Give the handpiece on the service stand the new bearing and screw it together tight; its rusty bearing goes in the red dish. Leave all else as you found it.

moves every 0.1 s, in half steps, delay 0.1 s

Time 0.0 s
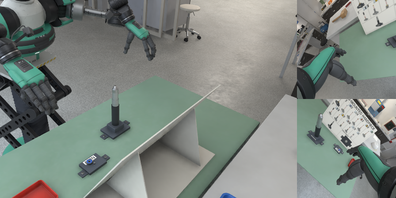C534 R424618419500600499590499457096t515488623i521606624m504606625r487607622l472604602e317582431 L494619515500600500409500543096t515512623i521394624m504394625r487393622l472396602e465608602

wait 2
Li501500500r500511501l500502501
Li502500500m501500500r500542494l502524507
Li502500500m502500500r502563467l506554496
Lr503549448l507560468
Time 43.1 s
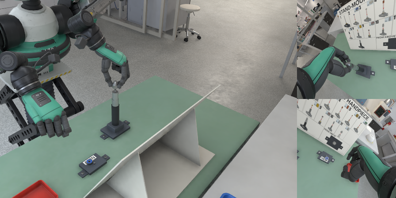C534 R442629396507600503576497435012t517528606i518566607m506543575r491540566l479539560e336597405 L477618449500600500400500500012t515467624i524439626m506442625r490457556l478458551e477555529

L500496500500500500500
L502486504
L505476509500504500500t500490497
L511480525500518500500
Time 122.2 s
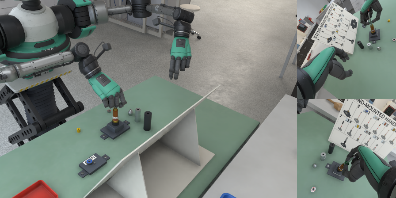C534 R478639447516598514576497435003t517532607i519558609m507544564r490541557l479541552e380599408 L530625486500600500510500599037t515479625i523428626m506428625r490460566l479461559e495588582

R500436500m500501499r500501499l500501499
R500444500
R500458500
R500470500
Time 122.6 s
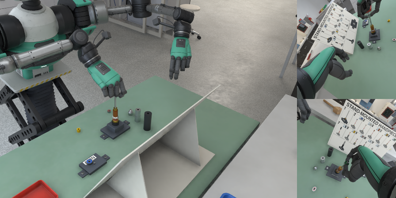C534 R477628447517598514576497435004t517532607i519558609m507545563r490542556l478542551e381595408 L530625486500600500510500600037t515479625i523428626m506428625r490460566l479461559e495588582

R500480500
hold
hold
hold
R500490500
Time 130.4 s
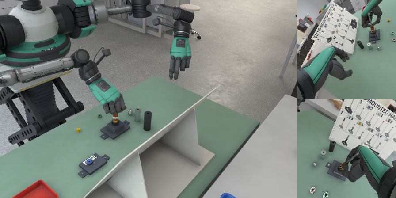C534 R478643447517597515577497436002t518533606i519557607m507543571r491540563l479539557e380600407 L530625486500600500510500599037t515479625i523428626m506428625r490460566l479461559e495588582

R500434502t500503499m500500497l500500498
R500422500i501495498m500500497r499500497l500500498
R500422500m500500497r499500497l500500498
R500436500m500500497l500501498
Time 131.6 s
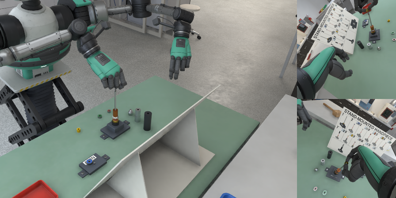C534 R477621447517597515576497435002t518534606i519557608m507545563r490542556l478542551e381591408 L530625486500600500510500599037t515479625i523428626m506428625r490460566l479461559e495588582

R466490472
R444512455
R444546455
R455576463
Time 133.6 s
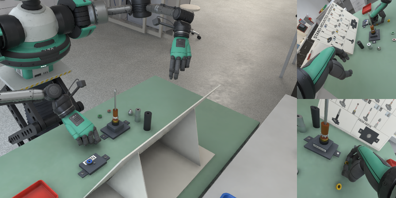C534 R457668431517597515577497436005t518532606i519558608m507545563r490543555l478542551e353610404 L530625486500600500510500599037t515479625i523428626m506428625r490460566l479461559e495588582

Rt500498500m500499506r500499502
Rm500500506r500498506l501498505
R500496500t500501500m500500506r500499504l501499504 L498498498t500496500i500503500m501502500
R500482498m500500505r500499506l501498504 L487496490500500502500i500502500m501501500
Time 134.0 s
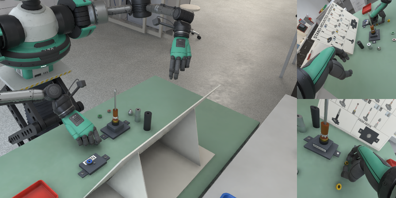C534 R457668431517597515577497436011t518529606i518564608m507544568r490542558l478540553e353610404 L530625486500600500510500599037t515479625i523428626m506428625r490460566l479461559e495588582

R497466492m500499504r500499505l500500504 L471492479500500504500t501492498i500504499m500503499r500500498l500500499e503488490
R486448469496500502500 L447488460501502508500t500499500i500501500m500501500r499500500l500500501e504484481
R477434444495500505500l500500502 L427482445501504510500t500496500i500502500m500502500r500500499l500501500e506486471
R469426427493500505500r500500501 L415480436501504512500t500501501r500500501l500500501e508488465
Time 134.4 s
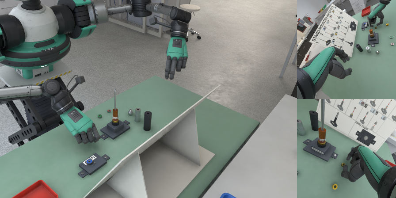C534 R456660427516598513577496436010t518529606i518564608m507543573r490540565l478539559e348605404 L521623480496600501511500599028t515474624i523431625m506430625r490460565l479461559e496586578

R468424423493502507500m500500501 L411480434501504512500t500498500e507486461
R468424423493502507500 L411480434502504514500t500502500m500501500e506484455
R470422423493500507500 L413480434500504514500e506482449
R469424425493500507500 L413480434499504512500
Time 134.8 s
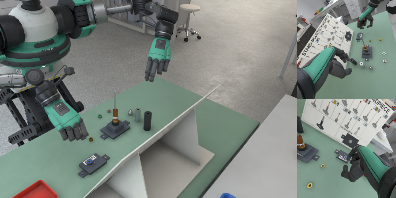C534 R449646412512599509576496435009t518529606i518564608m507543574r490540566l478539559e341600404 L504619468488599502514499599026t515473624i523432625m506432625r490460566l478461560e497583571

R471430431493502505500 L413480434501506512500
R477446446495502505500 L415482436501506512500
R485466464497500504500 L422486441501504512500e497488442
R494482483 L447502460499502508500e497492462
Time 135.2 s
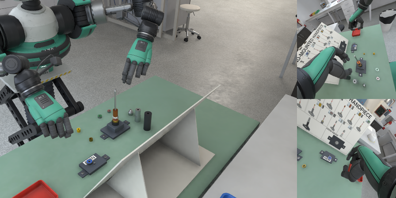C534 R442631397507600504576497435009t518529606i518565608m507543574r490540566l478539559e335595405 L483615453478598505518499598027t515475624i523432625m506432625r490460566l478461560e497579555

L473516479499500504500
L491516495
hold
hold
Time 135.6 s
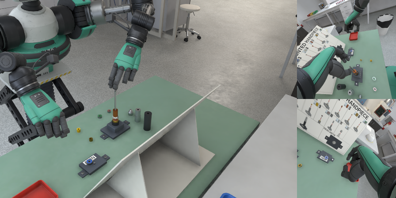C534 R442629396507600503576497435009t518529606i518565608m507543574r490540566l478539559e335595405 L477617448476597505518500598027t515475624i523432625m506432625r490460566l478461560e497580553

hold
L500514500500496500500
L500530500500490500500
L500546502500484500500
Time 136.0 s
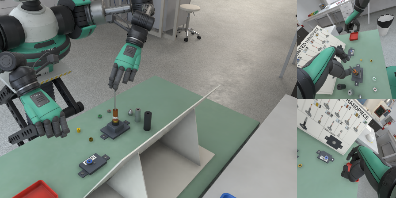C534 R442629396507600503576497435009t518529606i518565608m507543574r490540566l478539559e335595405 L477618449476597504517500599027t515475624i523432625m506432625r490460566l478461560e497580554

L500558502500478500500
L500564502500476500500e502506514
L500562502500478500500e501504510
L498560502500478500500e501504506
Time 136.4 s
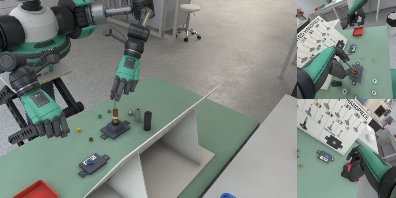C534 R442629396507600503576497435009t518529606i518565608m507543574r490540566l478539559e335595405 L477631449475597500500500600027t515475624i523432625m506432625r490460566l478461560e498582557

L498562502500478500500t500497500i500502500m500502500e500502504
L500548500498482500500t500495500i500504500m500504500
L500538502500486500500t500495500i500504500
L500520502t500496500i500505500m500504500
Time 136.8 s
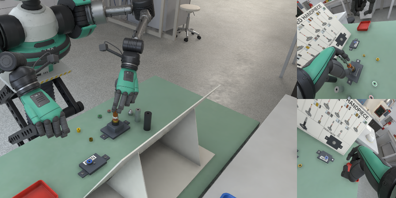C534 R442630396507600503576497435009t518529606i518565608m507543574r490540566l478539559e335595405 L477643449475597496486500599021t515471624i523435625m506435625r490460566l478461560e498583557

Lt500496500i500505500m500504500
Lt500496500i500505500m500504500
Lt500496500i500505500m500504500
Lt500501500i501500500m500504501
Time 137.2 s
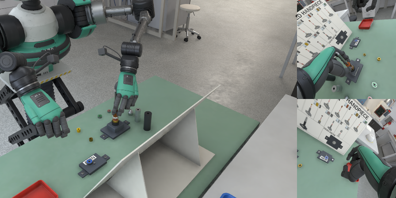C534 R442630396507600503576497435009t518529606i518565608m507543574r490540566l478539559e335595405 L477645449475597496484500599014t515468625i523440626m506439625r490460566l478461560e498583557

L500500500t500498499i500502499m499500500
Lt500491498i499504499m500502499r500500499l500500499
L500498500t501486496i499507498m500503497r500500497l501500497
L500488500t501490497i499505498m500503498
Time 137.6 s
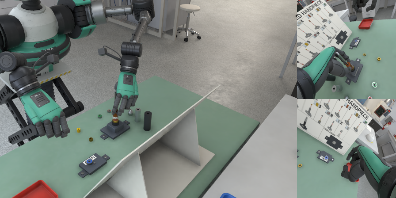C534 R442630396507600503576497435009t518529606i518565608m507543574r490540566l478539559e335595405 L477645449475597496484500599012t515467624i524441626m506440625r490460566l478461560e498583557

L500476500t502489497i499506498m500504498r500500497l501499497
L500456500t502488497i498506498r500500497
L500438500t502487496i498507498m500505498r500500497l501500498
L500428500r500500497l500500498
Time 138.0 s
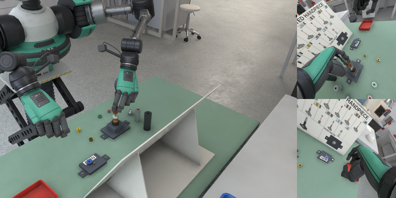C534 R442630396507600503576497435009t518529606i518565608m507543574r490540566l478539559e335595405 L477640449475597496484500599010t515466624i524441625m506441625r490460562l479460556e498582558

L500424498t503485495i498509497m499506498l500500498e493472505
L500424498r500499497l500500498e492470501
L500428500l500499498e492472499
L500440500r500499498l500499498
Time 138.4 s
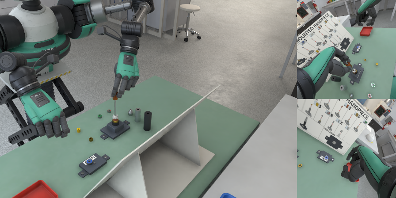C534 R442630396507600503576497435009t518529606i518565608m507543574r490540566l478539559e335595405 L477624449476597496484500599009t515466624i523441626m506441625r490460559l479460553e496576559

L500458500
L500478500
Lm500506497r499499499l500499499
L500498500
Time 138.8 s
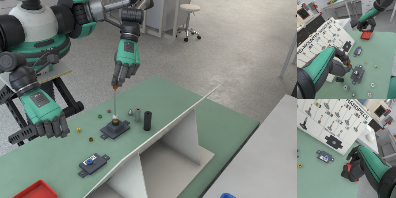C534 R442630396507600503576497435009t518529606i518565608m507543574r490540566l478539559e335595405 L477615449476597496484500599009t515465624i523441626m505441625r490459557l478459552e495573559

hold
L498496500r500499499
L499486504
L500476514
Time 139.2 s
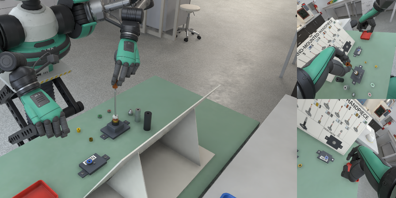C534 R442630396507600503576497435009t518529606i518565608m507543574r490540566l478539559e335595405 L477614449475597496484500599009t515465624i523441626m506441625r490458556l478458551e495573559

L504484548
L504502580
L503528592
L505552586e491530588
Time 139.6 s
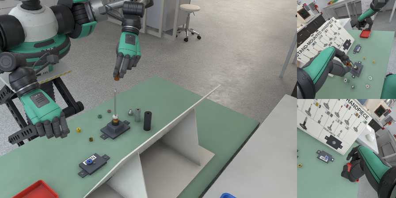C534 R442630396507600503576497435009t518529606i518565608m507543574r490540566l478539559e335595405 L478613460476597496484500599009t515465624i523441626m506441625r490457556l478458551e495574568

L503574570500500502500
L503588554
L502596546
L501598542502500500500
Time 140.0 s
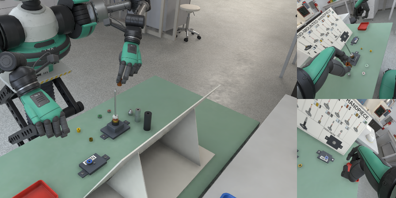C534 R442630396507600503576497435009t518529606i518565608m507543574r490540566l478539559e335595405 L479632476475597495484500599009t515465624i523441626m506441625r490457556l478458551e493585587

L501598542
L501594540e488530534
L502582534e489524526
R500500500 L501566526e492518517
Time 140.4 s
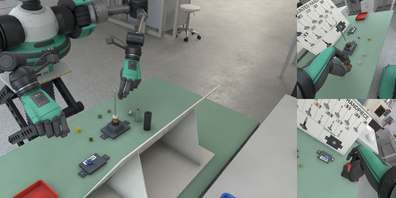C534 R442629396507600503576497435009t518529606i518565608m507543574r490540566l478539559e335595405 L480650483475597496484500599009t515465624i523441626m506441625r490457556l478458551e492591592

L500548516e497510506
L501532506
L500522502
L500518502t502489497i499507498m500504498
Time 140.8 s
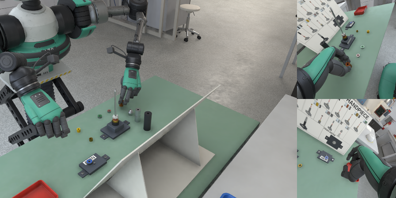C534 R442630396507600503576497435009t518529606i518565608m507543574r490540566l478539559e335595405 L480660486475597496484500599009t515465624i523441626m506441625r490457556l478458551e491594594

L500512500500498500500t501496499i500502499m500501499
L500504500t500501500i500499500m500499500
L500502500500498500500t500501500m500499500
Lt500502500i499498500m500498500
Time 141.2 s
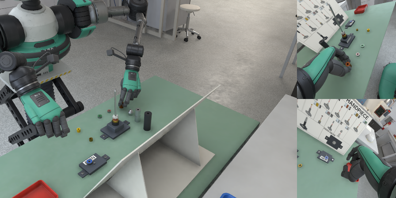C534 R442629396507600503576497435009t518529606i518565608m507543574r490540566l478539559e335595405 L480662486475597496483500599012t515467624i524440626m506440625r490457556l478458551e491594594

Lt500502500i500498500m500497500
Lt500505500i500493500m500494501r500501502l500501501
Lt500506500i500493500m500494501r500503503
Li500495500r500501506l501502505
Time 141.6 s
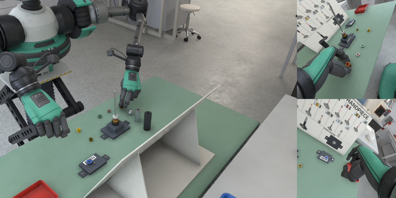C534 R442630396507600503576497435009t518529606i518565608m507543574r490540566l478539559e335595405 L480662486475597496482500598020t515471625i524435626m506436625r490458557l478459551e491594594

Lm501498500r500501504l501501503
Ll501501506
R500500502t500497500i500503499 L500496500r500500502
R506504513502504498500t499496500i499504499 L500482500r500500502l500501504
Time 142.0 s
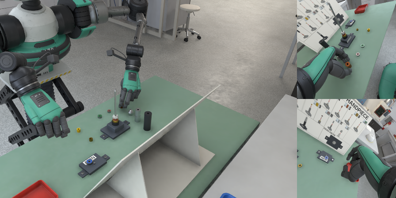C534 R442630396507600503576497435010t518529606i518565608m507543574r490540566l478539559e335595405 L480662486475597496482500598027t515474624i524432626m506433625r490460562l479461558e491594594

R516512528502506498500i499503500 L502466502r500500502l500500502
R528520551504512500500 L520452502500504496500r500500502
R539528570508516499500 L542446501501508494500r500500502
R544534581510520497500e565502492 L568442500501510490500r500500502
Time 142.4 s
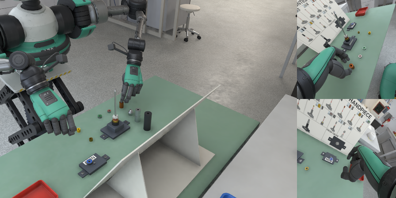C534 R446633404508600505572498430015t517526606i517568608m507543574r490540566l478539559e339595404 L483654486477597496484500599027t515474624i524432626m507433625r490460564l478461560e490593595

R547536587510520497500 L587442499501512488500
R547534587510520497500 L593440501500514486500
R547536587510520497500 L593442501500516486500
R547536587510520497500 L595442500502516486500
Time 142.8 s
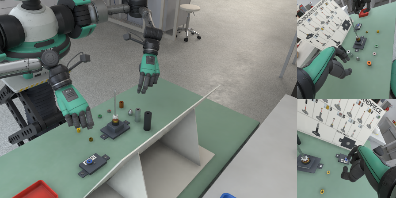C534 R458641424513598512559502419015t517526606i517568608m507543574r490540566l478539559e360598403 L504640486487599498495501600027t515474624i524432626m507433625r490460566l478461560e491590593

R547536587510520497500 L593442501502514486500
R549532585510520497500 L591444501500514484500e514476466
R552528580508518497500 L585446502500514486500
R554522560504510498500 L567458502501510488500
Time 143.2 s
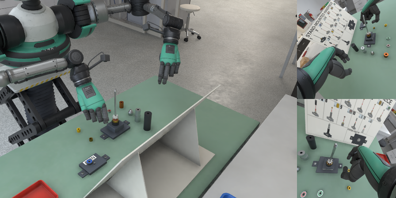C534 R470648442517597516547507412015t517526606i517568608m507543574r490540566l478539559e380602408 L524628486496600500507501600027t515474624i524432626m507433625r490460566l478461560e494586585

R551518538 L542474501501506492500
R532518518 L520486500
R511520507
R500514500
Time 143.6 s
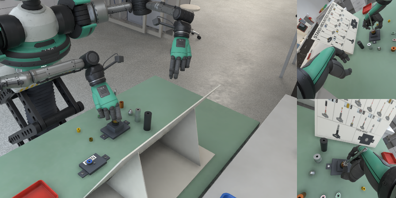C534 R477652448517597516546507411015t517526606i517568608m507543574r490540566l478539559e388604411 L530625486500600500509500600027t515474624i524432626m507433625r490460566l478461560e495585582

hold
L500500502
R500500500
hold
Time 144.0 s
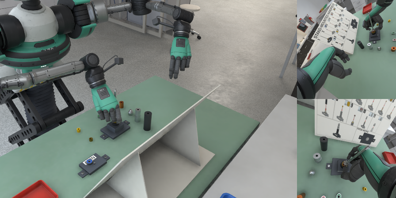C534 R477654448518597517546507411015t517526606i517568608m507543574r490540566l478539559e388605412 L530624486500600500509500600027t515474624i524432626m507433625r490460566l478461560e495585582

hold
Rt501505500i501495500
hold
R500500500500498500500i501495500
Ri500495500
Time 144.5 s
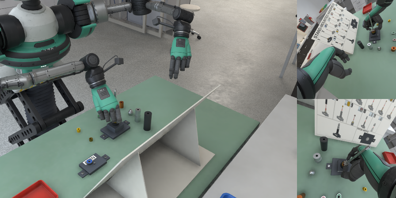C534 R477654448518597517546507411010t517529606i518565608m507543574r490540566l478539559e388605412 L530625486500600500509500600027t515474624i524432626m507433625r490460566l478461560e495585582

Rt499497500i500495500
Ri500495500
Rt500504498i501496497m500500499
Rt502515494i503488492m500500497r500500498l500501498
